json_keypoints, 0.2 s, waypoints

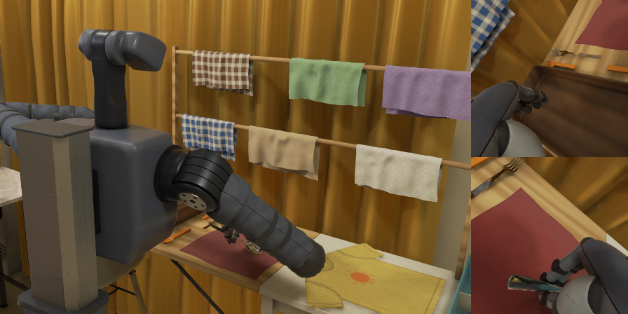R 427 -114 50, 0 0 -100, 99 -11 0, 0, tips 15 43 123, 24 50 125, 6 51 124, -10 43 56, -22 41 50. L 473 281 172, 0 0 -100, -75 66 0, 96, tips 15 12 123, 21 -106 124, 4 -106 125, -13 -107 122, -28 -104 102. Base. Camera -715 -689 680, 86 43 -28, 46 -89 4
{"right": {"points": [426.8, -114.0, 169.6, 417.1, -112.9, 49.6, 436.9, -115.2, 49.6], "thumb": [15.1, 43.0, 123.0], "index": [23.6, 50.3, 125.5], "middle": [6.4, 51.3, 124.2], "ring": [-10.0, 43.3, 55.7], "little": [-22.4, 41.4, 50.5]}, "left": {"points": [473.3, 281.6, 292.2, 429.9, 319.9, 172.1, 516.7, 243.0, 172.2], "thumb": [15.0, 12.0, 123.1], "index": [21.1, -105.7, 124.2], "middle": [4.0, -106.2, 125.3], "ring": [-12.5, -106.9, 121.5], "little": [-28.1, -104.4, 102.2]}, "base": [0.0, 0.0, 0.000]}

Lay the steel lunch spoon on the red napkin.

{"right": {"points": [426.8, -113.4, 169.0, 417.1, -112.2, 49.0, 437.0, -114.7, 49.0], "thumb": [16.0, 48.1, 121.1], "index": [22.3, 47.2, 124.0], "middle": [6.1, 49.5, 123.1], "ring": [-10.1, 43.4, 55.6], "little": [-22.1, 41.5, 50.3]}, "left": {"points": [473.1, 281.5, 292.2, 429.8, 319.8, 172.1, 516.6, 242.9, 172.3]}, "base": [0.0, 0.0, -0.001]}
